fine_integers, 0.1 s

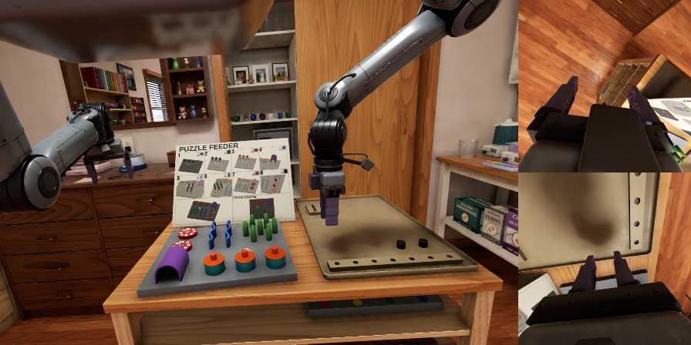R 268 -306 96, 0 0 -100, -100 7 0, 34. L 543 326 193, 28 8 -96, 30 -95 1, 94. Base. Camera -300 -103 361, 97 -6 -23, -8 -99 -8
26820,-30610,9561,-21430,22917,33,3385,54271,32579,19340,-30328,-4640,-4611,9400,0,0,0

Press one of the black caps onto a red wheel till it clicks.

25983,-35781,9561,-21362,22995,35,3386,54238,32613,19349,-30317,-4640,-4606,9400,5,4,0
